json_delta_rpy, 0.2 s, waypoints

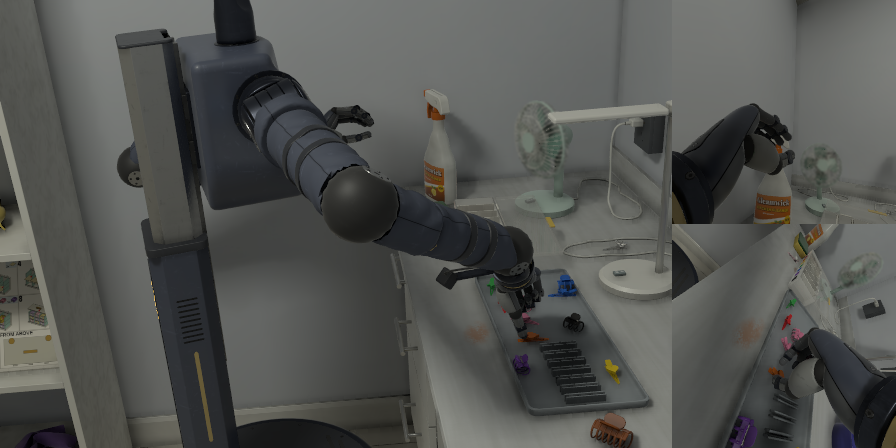R 413 -371 34, 24 -8 -97, 33 94 0, 8, tips 16 30 124, 15 64 126, 6 43 74, -10 40 66, -22 39 60. L 354 242 231, 89 -43 -13, -32 -40 -86, 15, tips 15 -32 124, 21 -62 125, 4 -62 125, -13 -62 121, -28 -64 109. Base. Camera -164 -1438 753, 23 89 -39, 96 -28 -8

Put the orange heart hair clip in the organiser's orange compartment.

{"right": {"position": {"x": -0.9, "y": 0.2, "z": -11.1}, "rotation": {"roll": -0.1, "pitch": 0.0, "yaw": 0.1}, "thumb": {"thumb_x": -0.1, "thumb_y": 0.1, "thumb_z": 0.0}, "index": {"index_x": -0.2, "index_y": 0.0, "index_z": 0.0}, "middle": {"middle_x": -0.1, "middle_y": 0.1, "middle_z": 0.2}, "ring": {"ring_x": -0.1, "ring_y": 0.0, "ring_z": -0.4}, "little": {"little_x": 0.2, "little_y": 0.0, "little_z": 0.1}}, "left": {"position": {"x": 0.0, "y": 0.1, "z": 0.0}, "thumb": {"thumb_x": 0.6, "thumb_y": 0.3, "thumb_z": 0.2}, "middle": {"middle_x": 0.0, "middle_y": -0.1, "middle_z": 0.0}, "little": {"little_x": 0.1, "little_y": -0.1, "little_z": 0.0}}}
